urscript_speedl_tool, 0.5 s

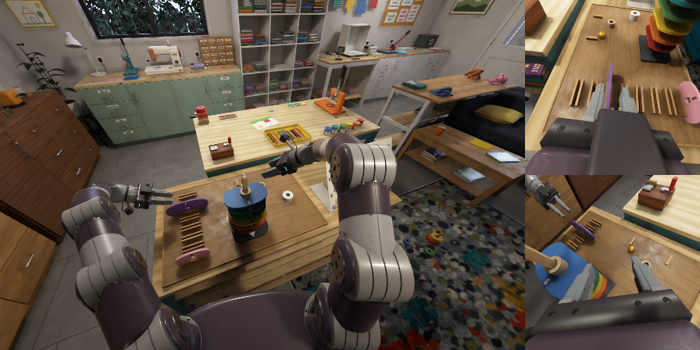R 26 484 539, -72 63 28, 39 3 92, 66. L -410 611 488, 77 55 32, 33 8 -94, 30. Base. Camera 759, 0 69 72, 100 0 0

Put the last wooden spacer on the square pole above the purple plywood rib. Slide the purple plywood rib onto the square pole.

speedl(in_tool([-0.084, 0.132, 0.145, 0.01, -0.02, 0.00]), a=5) # right
rq_move(75) # right
speedl(in_tool([-0.020, -0.014, -0.009, -0.04, -0.07, -0.13]), a=5) # left
rq_move(174) # left
set_base([0.000, 0.000, 0.000])
